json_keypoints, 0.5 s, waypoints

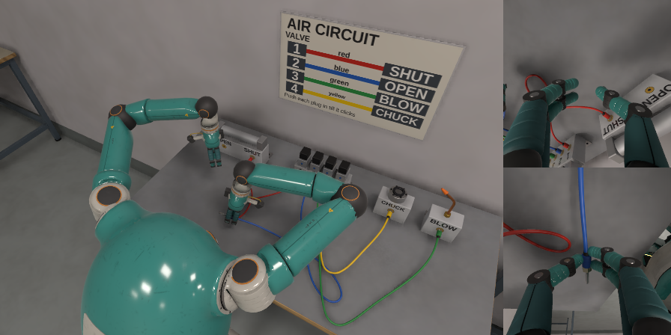R 319 -8 71, -9 22 -97, -96 -28 3, 7, tips 0 -14 144, 12 9 146, -12 11 146. L 462 157 142, 0 0 -100, 77 64 0, 25, tips 0 21 145, 12 -20 147, -12 -20 146. Base. Camera -202 -439 1015, 58 38 -72, 52 -86 -4
{"right": {"points": [329.7, -33.9, 187.8, 331.4, -4.2, 70.8, 305.7, -11.8, 71.6], "thumb": [0.0, -13.9, 144.3], "index": [11.5, 8.8, 145.9], "middle": [-11.5, 11.4, 146.1]}, "left": {"points": [462.0, 157.5, 261.7, 479.3, 171.3, 141.6, 445.1, 142.8, 141.7], "thumb": [0.0, 21.2, 145.4], "index": [11.5, -20.3, 146.6], "middle": [-11.5, -20.5, 146.1]}, "base": [0.0, 0.0, 0.000]}

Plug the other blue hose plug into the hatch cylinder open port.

{"right": {"points": [332.0, -42.0, 203.4, 328.1, -5.2, 88.9, 309.0, -10.8, 89.5], "thumb": [0.0, 3.2, 136.3], "index": [11.5, -5.1, 139.5], "middle": [-11.5, -3.0, 140.1]}, "left": {"points": [462.5, 157.7, 261.3, 479.7, 171.5, 141.3, 445.4, 143.0, 141.4], "thumb": [0.0, 21.4, 145.4], "index": [11.5, -20.4, 146.5], "middle": [-11.5, -20.6, 146.1]}, "base": [-0.1, 0.2, 0.000]}
